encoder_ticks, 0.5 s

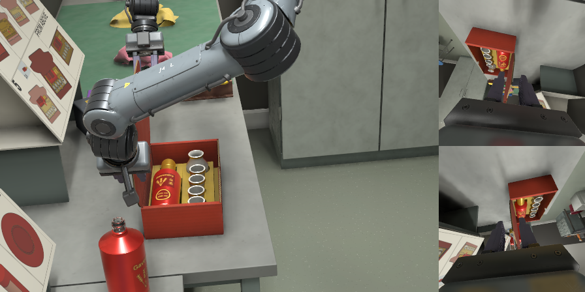R joints 22 40 -38 91 -70 -5 15, 409 -139 220, -4 67 -74, -100 -6 0, 32. L joints 20 67 -47 90 -57 20 11, 380 328 220, 4 -67 -74, 100 6 0, 32. Torso joints 738. Base. Camera 109 1569 954, 7 -88 -48, -100 -4 -7
2302,2509,1612,3083,1249,1995,2220,32,2274,2806,1518,3067,1405,2270,2179,32,738,0,0,2048

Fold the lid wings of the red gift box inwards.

2299,2461,1580,3035,1287,1967,2189,32,2276,2754,1497,3039,1420,2233,2160,32,738,0,0,2048
